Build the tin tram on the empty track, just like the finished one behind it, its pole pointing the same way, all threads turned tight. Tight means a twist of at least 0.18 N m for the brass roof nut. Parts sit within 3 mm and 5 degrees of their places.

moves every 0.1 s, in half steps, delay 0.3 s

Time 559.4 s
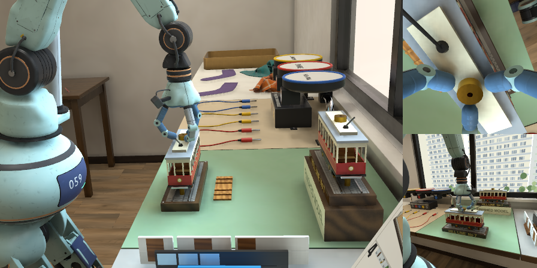C517 R484582518500600500448500585032t500476633i521512632m479512633e431451522

R500500500500456500500t500503500i496497500m505498500
R500500500500486500500t500500499i499499499m502499499
R500500500500524500500t500502497i497498497m504498496
R500500500500558500500t500504496i494496495m507496494
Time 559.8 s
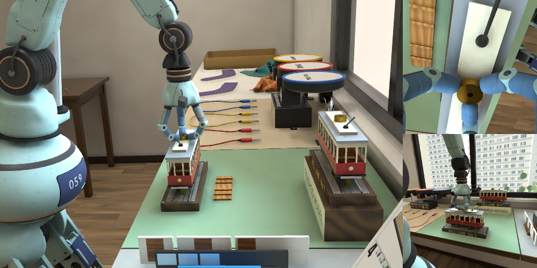C517 R484582517500600500407500536023t500481633i517510633m483510633e431451522

R500500500500588500500
R500500500500610500500
R500498500500618500500m506496496
R500498500500618500500
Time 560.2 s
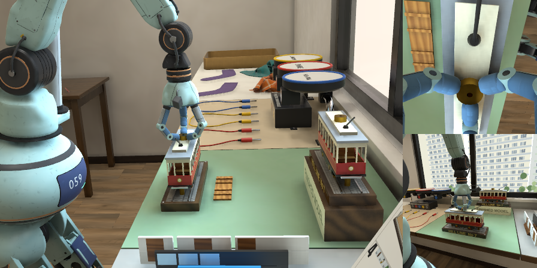C517 R484582518500600500419500559021t500481632i516509632m484509632e431451522

R500498500500618500500
R500498500500618500500t500503498
R500498500498620499500
R500498500498620499500
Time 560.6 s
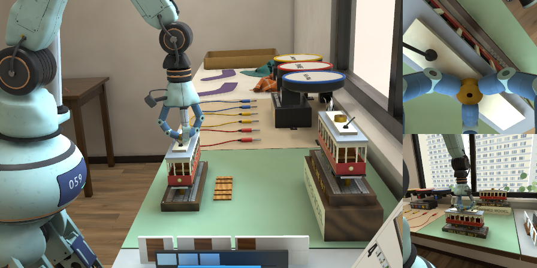C517 R484582518500600500492500600021t500481632i516509632m484509632e432451522

R498500499501618498500
R498500499501618498500
R498498499500618500500
R500498500500618500500m505495496
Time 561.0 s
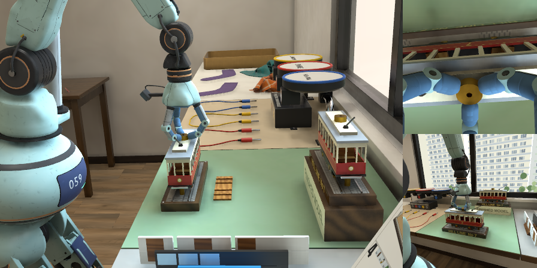C517 R484582518500600499572501569021t500481632i516509632m484509632e432451522

R500498500500620500500i493498496
R498498499501620498500
R498500499501620498500
R500498500500618500500
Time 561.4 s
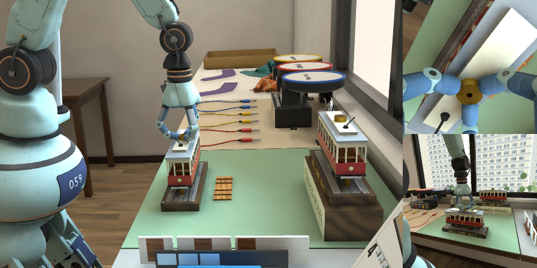C517 R484582517500600500600500500021t500481632i516509632m484509632e432451522

R500498500500620500500
R499500502500618500500
R499498502500620500500
R500498500498618499500
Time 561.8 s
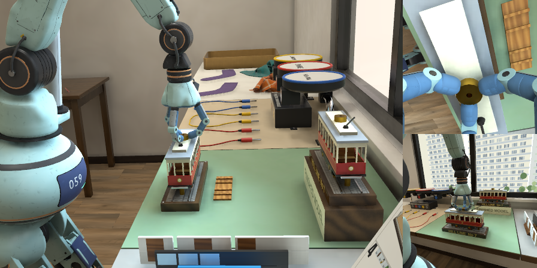C517 R484582517500600500554500416021t500481632i516509631m484508632e432451522

R500500500498618499500t500503499i495497497m506496496
R499500502501620498500
R500498500501620498500
R500498500500614500500
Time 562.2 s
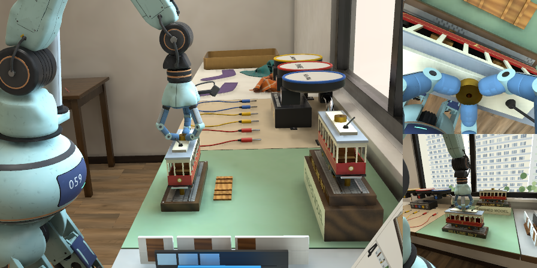C517 R484582517500600500469500405021t500481631i515509631m484508632e432451522

R500500500498598499500
R500500500498576499500
R502498501500544500500
hold
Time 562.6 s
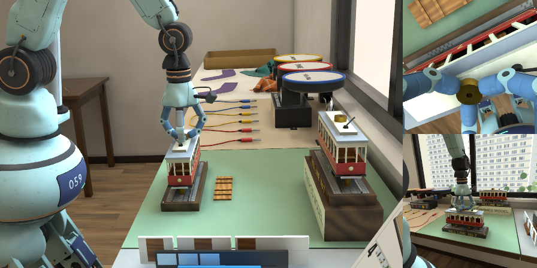C517 R484582517500600500408500461021t500481632i516509631m484508632e432451522

hold
R500500500500498500500t500502499i496497497m505497497
R500500500500492500500t500501500i498499499m502499499
R500498500500468500500t500499500i501501500m499501500
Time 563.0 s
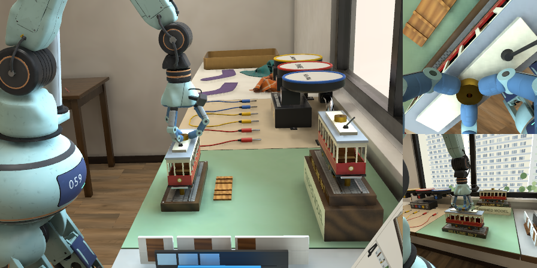C517 R484582517500600500401500487021t500481632i516509632m484508632e432451522

R500498500500440500500t500497500i503502500m497502500
R500500500499414502500t500495500i505502500m496503500
R500500500499394502500t500494500i506502500m495504500
R500500500500386500500t500496500i504502500
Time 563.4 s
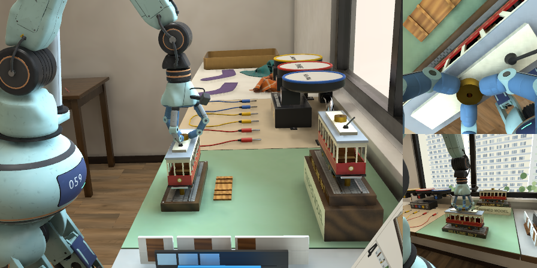C517 R484582517500600500404500471023t500480632i516510632m483509632e431451522

R500500500500384500500i502501500m498502500
R500500500500384500500i501501500
R500500500502384501500i500500501
R500500500499384502500
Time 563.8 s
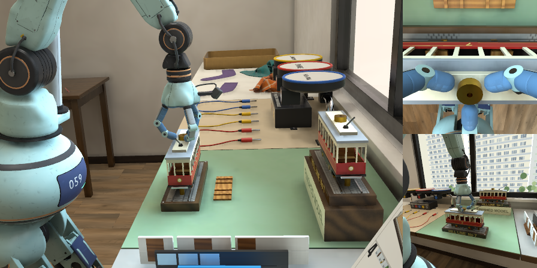C517 R484582517500600500452500412035t500474632i522512632m478513632e431451522

R500500500499384502500
R500500500500384500500
R500500500502384501500
R500500500500384500500
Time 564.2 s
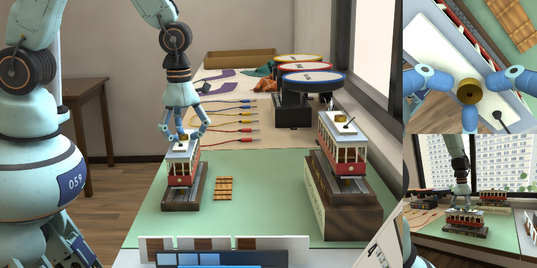C517 R484582517500600499535499407036t500474632i522513633m478513632e431451522

R500500500500384500500
R500500500499384502500
R500500500499384502500
R500500500500384500500
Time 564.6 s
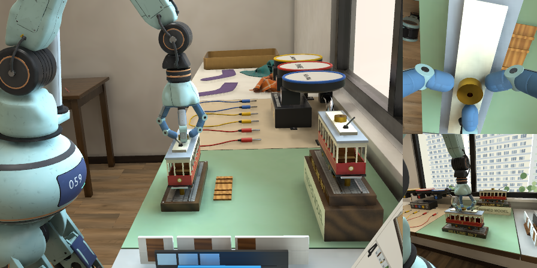C517 R484582517500600500594500467035t500474632i522513633m478513632e431451522

R500500500500384500500
R500500500500384500500
R500500500499386502500
R500500500499384502500
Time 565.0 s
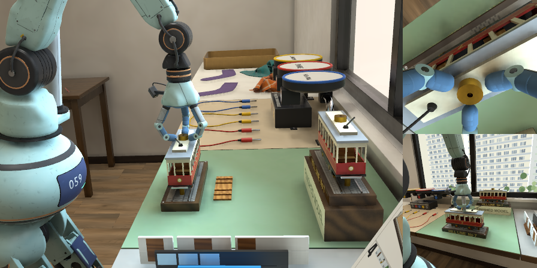C517 R484582517500600500587500550035t500474632i522513633m478513632e431451522

R500500500500384500500
R500500500500384500500
R500500500500384500500t500506500i495497500m505497500
R500500500500386500500t500512500i489494500m510494500
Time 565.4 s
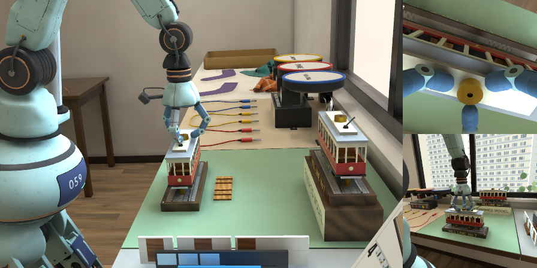C517 R484582517500600500518500598035t500474632i522513633m478513632e432451522

R500500500500388500500m510494500
R500500500500404500500t500500499i497498498m502499498
R500500500500424500500t500505495i491494491m510495492
R500500500500454500500t500512490i483489483m518490484
